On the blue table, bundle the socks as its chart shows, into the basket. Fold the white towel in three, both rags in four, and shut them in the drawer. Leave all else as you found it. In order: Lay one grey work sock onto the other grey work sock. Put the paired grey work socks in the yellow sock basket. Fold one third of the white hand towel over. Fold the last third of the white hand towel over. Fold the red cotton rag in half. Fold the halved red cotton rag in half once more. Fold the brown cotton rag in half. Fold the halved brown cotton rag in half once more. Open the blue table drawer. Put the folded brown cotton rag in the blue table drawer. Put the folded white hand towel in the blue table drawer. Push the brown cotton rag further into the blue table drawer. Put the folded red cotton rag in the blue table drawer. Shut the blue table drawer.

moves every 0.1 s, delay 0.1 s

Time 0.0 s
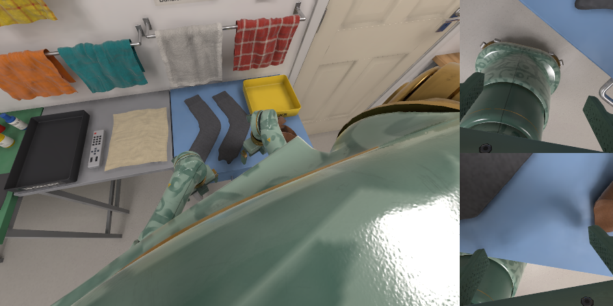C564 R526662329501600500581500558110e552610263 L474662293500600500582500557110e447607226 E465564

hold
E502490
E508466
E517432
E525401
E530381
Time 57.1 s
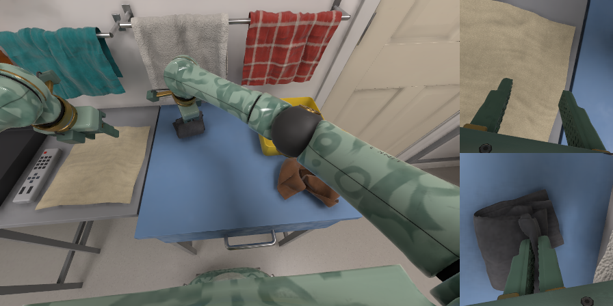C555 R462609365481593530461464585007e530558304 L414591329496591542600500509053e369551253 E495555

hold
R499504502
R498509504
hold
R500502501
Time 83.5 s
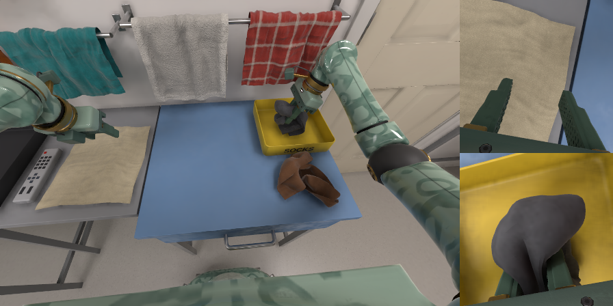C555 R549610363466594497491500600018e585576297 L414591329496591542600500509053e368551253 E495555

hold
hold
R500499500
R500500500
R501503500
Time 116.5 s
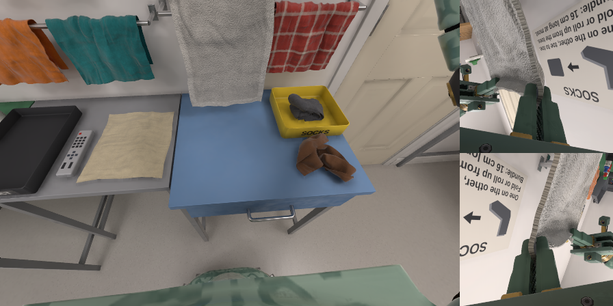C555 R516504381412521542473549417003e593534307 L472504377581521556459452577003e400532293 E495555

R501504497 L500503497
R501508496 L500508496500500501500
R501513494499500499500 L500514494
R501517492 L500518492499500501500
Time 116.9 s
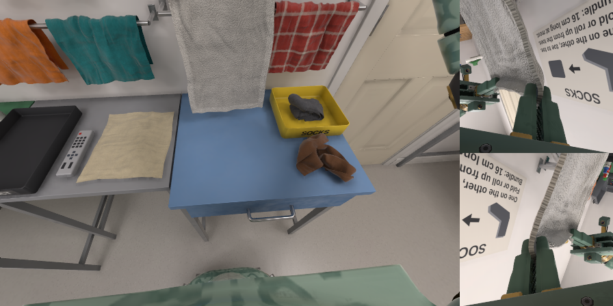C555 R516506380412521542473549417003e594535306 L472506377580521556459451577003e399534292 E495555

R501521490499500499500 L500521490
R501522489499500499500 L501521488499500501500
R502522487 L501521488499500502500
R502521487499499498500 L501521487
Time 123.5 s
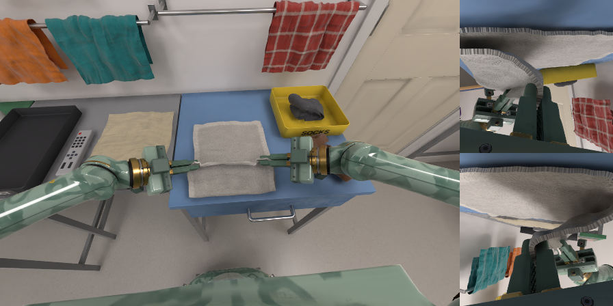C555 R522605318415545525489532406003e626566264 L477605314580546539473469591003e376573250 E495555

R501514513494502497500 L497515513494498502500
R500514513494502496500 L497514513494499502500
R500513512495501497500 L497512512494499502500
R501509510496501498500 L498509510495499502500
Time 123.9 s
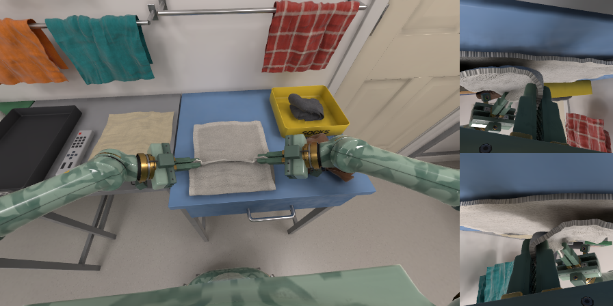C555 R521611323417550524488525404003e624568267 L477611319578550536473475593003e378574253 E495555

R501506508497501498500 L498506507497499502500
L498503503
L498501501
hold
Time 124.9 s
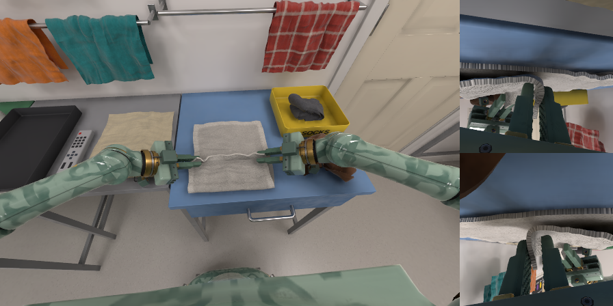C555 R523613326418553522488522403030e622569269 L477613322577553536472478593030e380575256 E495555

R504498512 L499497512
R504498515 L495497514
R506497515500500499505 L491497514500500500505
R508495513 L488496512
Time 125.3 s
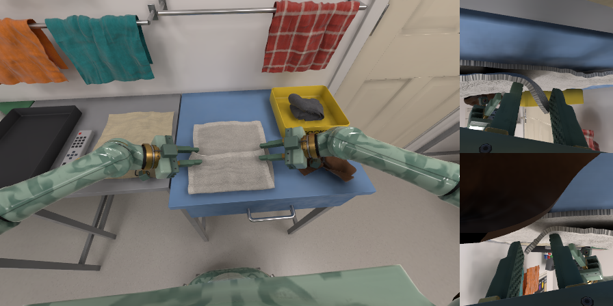C555 R524613331418553522488522403035e621570270 L476613327577553536472478593035e381575258 E495555

R511494510500500500500 L486495508
R513492508 L485493505
R514491506 L484491504
R513489505 L483490503
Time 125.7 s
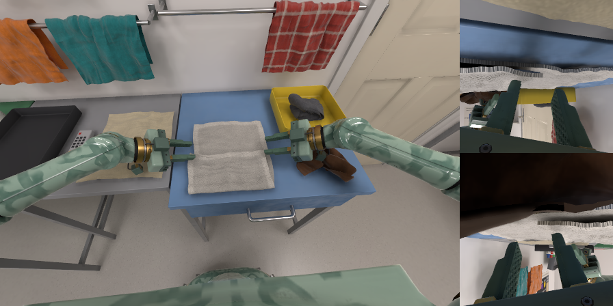C555 R529610336418553522488522403035e621568271 L470610331577553536472478593035e379572258 E495555

R511489505501500500505 L484490503500501500505
R508489505503497498500 L487490503502503502500
R505489505505495497500 L490490503505506504500
R504489505508492496500 L492491503508508506500
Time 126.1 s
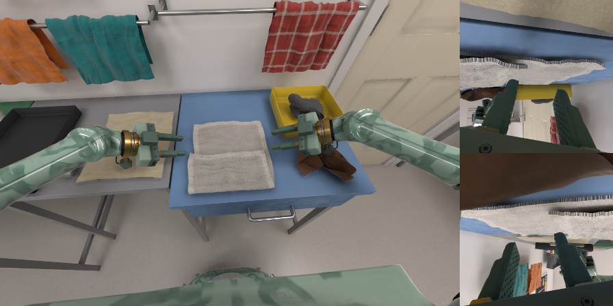C555 R533606338418554521491525404040e623566270 L464606332577553535475476594040e377569257 E495555

R503489504510491495500 L492490504509509507500
R503489504511490494500 L492490504509510507500
R502489504511490494500 L493490503509510507500
R502488505510490494500 L494490503509510507500
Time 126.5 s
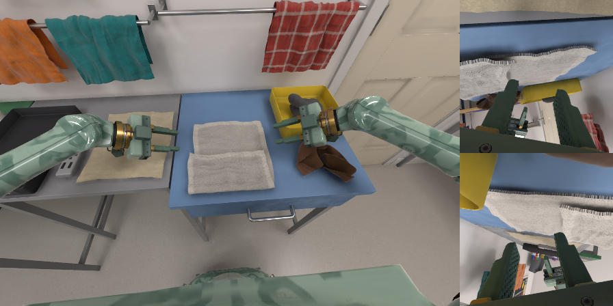C555 R535602340420557519506538408040e623564272 L460603334576557531490462592040e376567258 E495555

R502488504510490494500 L494489504509510508500
R502487504510490495500 L495489504510510508500
R501487504510490495500 L496488504510510507500
R501488504510490495500 L497489503509510506500
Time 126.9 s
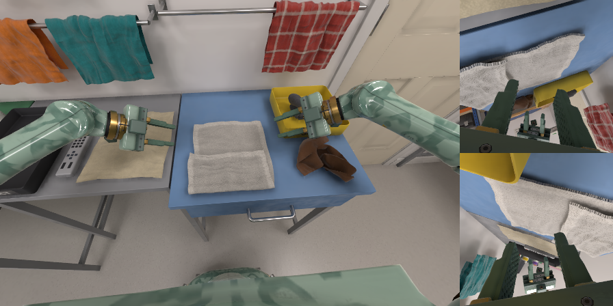C555 R535596342422561515524551418040e621562276 L458598336574561528511448585040e376564260 E495555

R501489503509491495500 L497490503507509506500
R500491502507493496500 L498492502506507505500
R500492502506495497500 L500493502505505504500
L500496500
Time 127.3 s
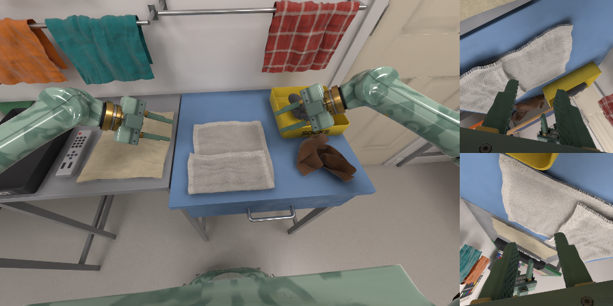C555 R536592344424564514535558426040e620561278 L457595337573564526523442578040e377563262 E495555

R500498500501499499500 L500498500
hold
hold
R499500500502497500500 L501499501502503501500
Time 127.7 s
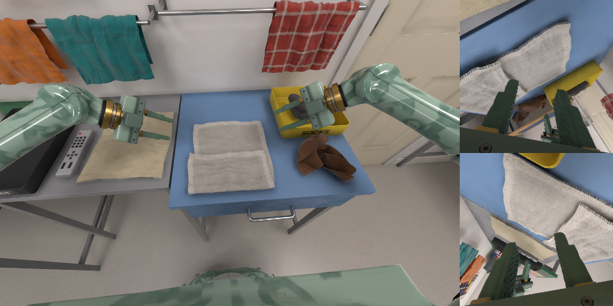C555 R536592344425565514537559428040e620561279 L457594337572564526524441577040e377562263 E495555

R498500501504494499500 L502500502504506503500
R497500503506492497500 L503500503506509504500
R495500504508489496500 L504500504508511505500
R494501504510487496500 L505500504509513506500
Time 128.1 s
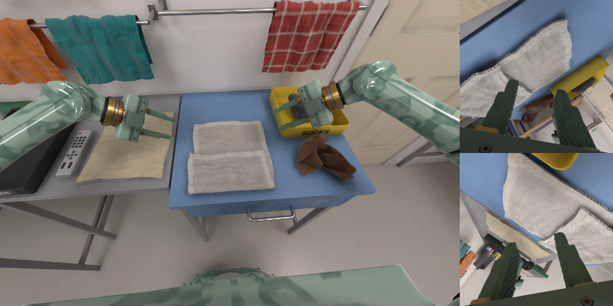C555 R535592345425566511545562436040e619561280 L458594338572566523534438570040e378563264 E495555

R494501504511486496500 L505501505509514506500
R495501504511486495500 L506501505510514506500
R495501504511486495500 L505502505510514506500
R495501505511486495500 L504502505510514507500
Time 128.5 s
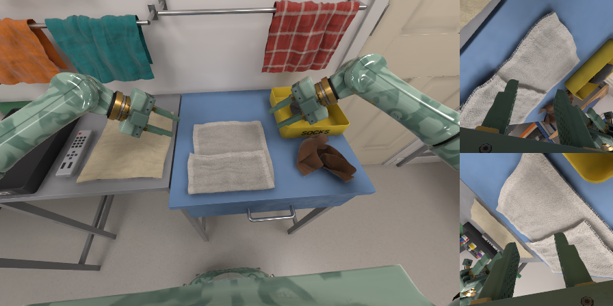C555 R532592347428569506560567457040e614563285 L460595340570569518552433552040e382563269 E495555

R494501505511485495500 L505502505510514507500
R495502504511485495500 L505502506510514506500
R495503504511486496500 L505502505509515506500
R495503505511486496500 L504502505509515507500
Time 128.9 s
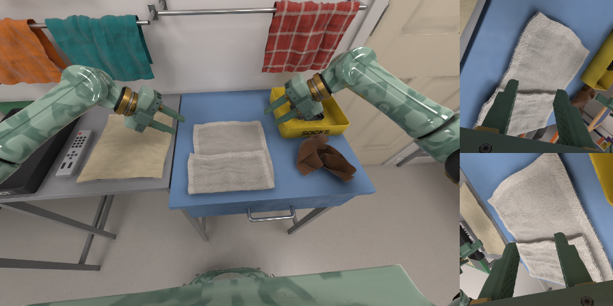C555 R530593349432573502572567482040e610563289 L462596343567573514567432530040e386564274 E495555

R496503505510486495500 L504502505510514507500
R496503504511486495500 L505503505510514506500
R496502504511486495500 L504503505510514506500
R496502505511486495500 L505503506510514506500
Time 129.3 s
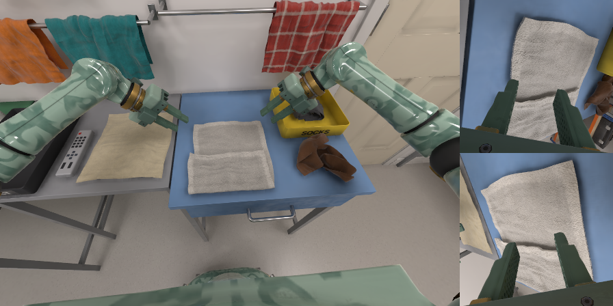C555 R528595351436577500577563508040e605564293 L464597345563577510577436505040e390564278 E495555

R496503505511486495500 L504503506510514507500
R496504505511486495500 L504503505510514507500
R496503505511485496500 L504503505510514506500
R497503505510485496500 L504503506510515506500
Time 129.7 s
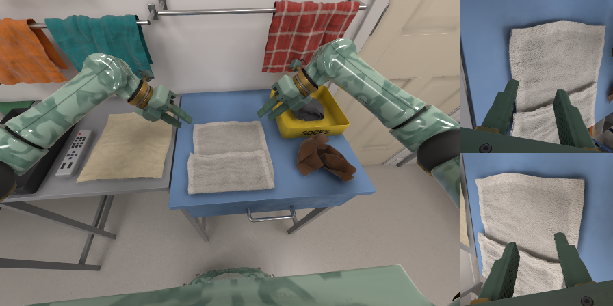C555 R526596353442581500577555534040e601564296 L465598348558581509581445480040e394564282 E495555

R497503505510486496500 L504503506509515506500
R497503504510485496500 L505503505509515506500
R496503504509484496500 L505503505508515505500
R496504504508484496500 L504504505507516505500
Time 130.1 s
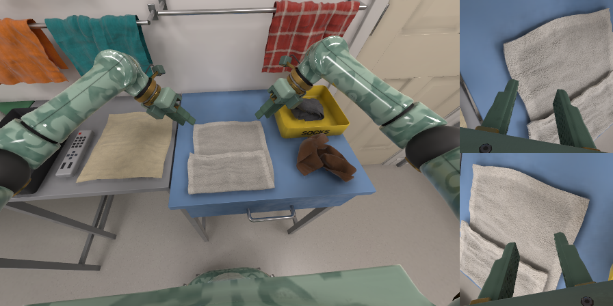C555 R525598355447585499569544557040e597564298 L467600350553585508578456455040e399564285 E495555

R496506504508484497500 L504505505507517504500
R497506504508484497500 L504505504508517504500
R497506504508484497500 L504505504508516505500
R497506504508484497500 L505505505507516505500
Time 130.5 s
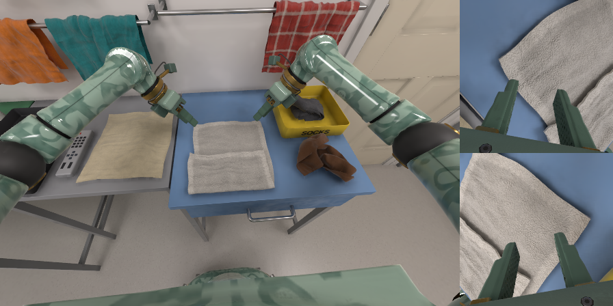C555 R524600357451587496555534577040e592565301 L469602352549587504566466433040e404564288 E495555

R497507504508483497500 L505506505507516504500
R498508505508483497500 L505506505507516504500
R497508505508484496500 L504507505508516505500
R497508504508484496500 L504506505508516505500
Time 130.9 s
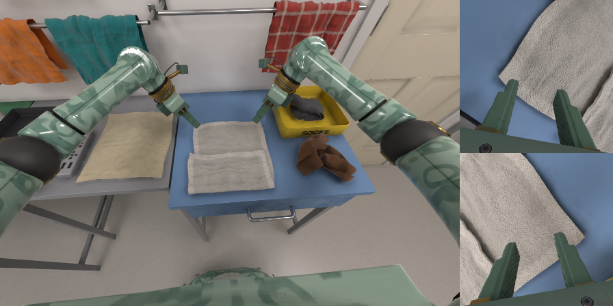C555 R523604359456590495535523591040e587565303 L471605355544590502550477416040e410564291 E495555

R498509504508484497500 L504507505507516504500
R498509504508484497500 L503507505507516504500
R498509505508484497500 L504507505507516504500
R498509504508485497500 L504507505507516505500
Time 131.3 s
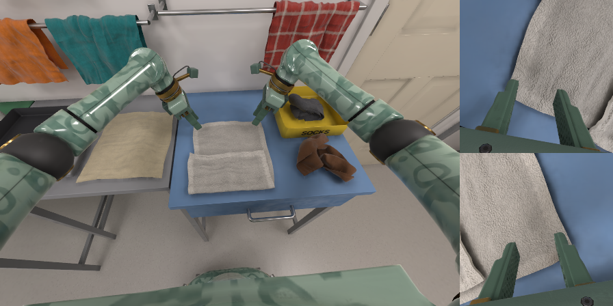C555 R522608361461592495513511599040e582566304 L472608357539592502529489405040e415564293 E495555

R498508504507486497500 L504506504507514504500
R499507503506489498500 L503505503506511503500
R499504502504492498500 L501504502504508502500
R500502500502496499500
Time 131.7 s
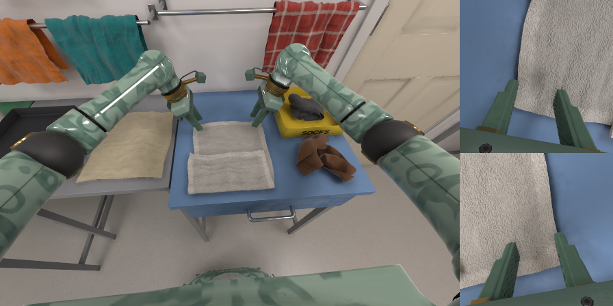C555 R521611363465594497494501600040e579567304 L474611359535594503511499401040e419564294 E495555

R500500500
L501499500500500500500
hold
hold
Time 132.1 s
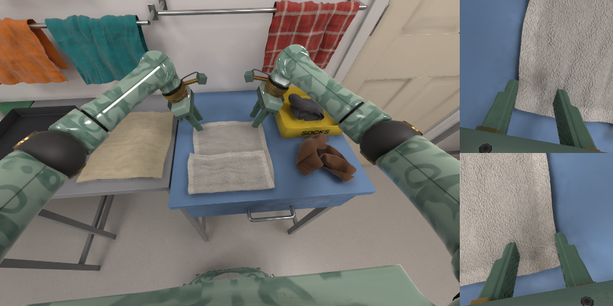C555 R521612363466594497492500600040e578567305 L474611360535594503508500400040e420564295 E495555

R500501499 L500501499
R500502499 L500503499
R501505500 L500505499
R501506500 L501506499
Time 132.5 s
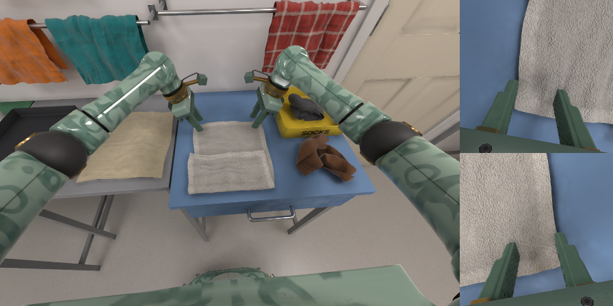C555 R521612363466594497492500600040e578567304 L474612360535594503509500400040e420564295 E495555

R501507500 L501507500
R501507500 L501507500
R502508499 L500507500
R502508499 L501507499
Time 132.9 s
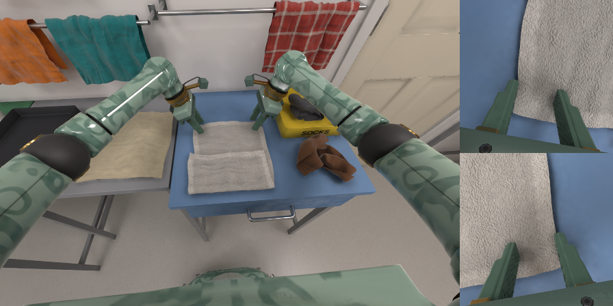C555 R521616363466594497492500600040e578569304 L474615360535594503508500400040e421566294 E495555

R501506499 L501506499
R500503500 L500504499
R500501500
hold
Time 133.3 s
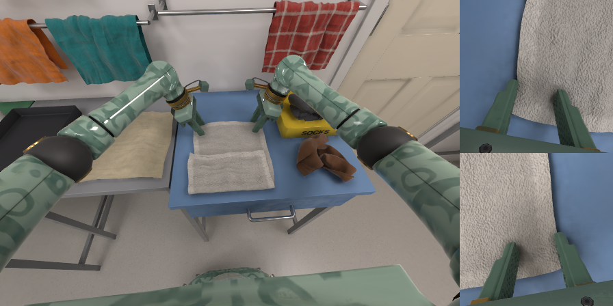C555 R522618363466594497492500600040e578570303 L475617360535594503509500400040e422567294 E495555

hold
R500500498501500500490 L500501498500500501490
R500500497501500500490 L500501497500500501490
R501500496500500500496 L500501496500500500495
R501500496500500500490 L500501496500500500490
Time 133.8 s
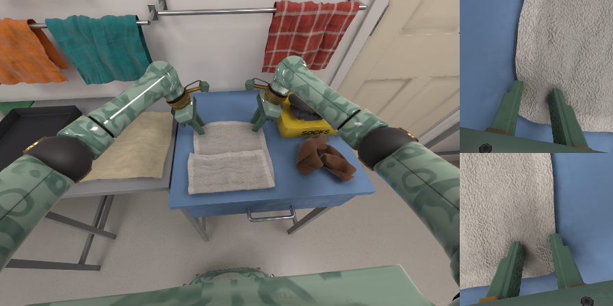C555 R522618363466594498492500600030e579570303 L475617359534594503509500400030e421567294 E495555

R500500497 L500501496
R500500497500500500492 L500501496500500500492
R500500496 L500501496
R500500496500499500496 L500501496500500500495
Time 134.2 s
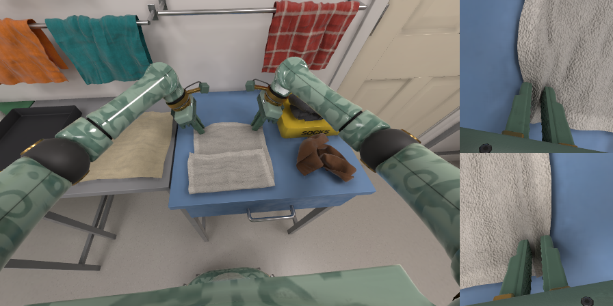C555 R522618362466594498492500600012e580571302 L475617358535594503509500400012e420568293 E495555

R500500496 L500501496
R501500496500500500495 L500501496
R501500497 L500501496
R500500497 L500501496
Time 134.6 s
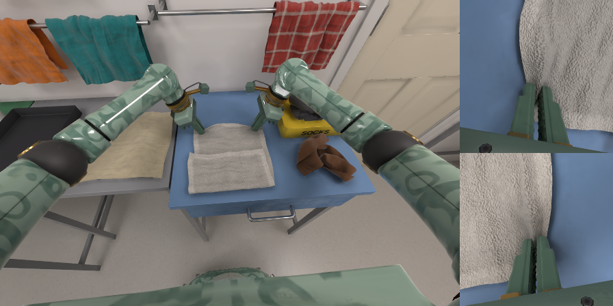C555 R522618360466594498492500600004e581571302 L475617356535594503509500400006e419568293 E495555

hold
hold
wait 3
R501496498 L499497498
R501492497 L499493497501501501500
